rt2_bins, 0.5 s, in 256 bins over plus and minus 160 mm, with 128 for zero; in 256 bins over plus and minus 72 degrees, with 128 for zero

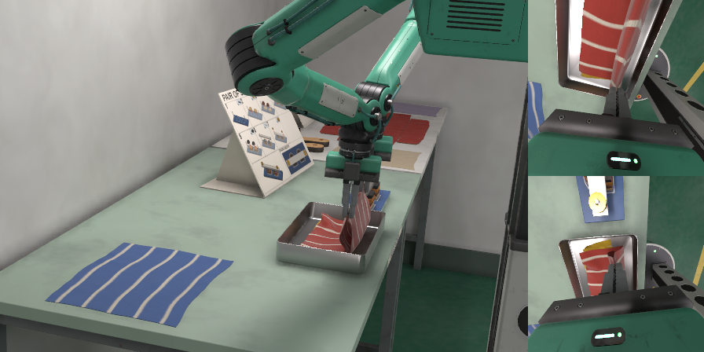R 236 -374 117, 0 -8 -100, -100 -5 0, 2. L 244 -171 114, 0 4 -100, -100 -5 0, 2. Base. Camera 80 1418 614, 21 -94 -26, -97 -23 6

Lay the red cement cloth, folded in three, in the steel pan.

0 150 127 107 128 128 128 255 150 127 108 128 128 128 249 128 128 128
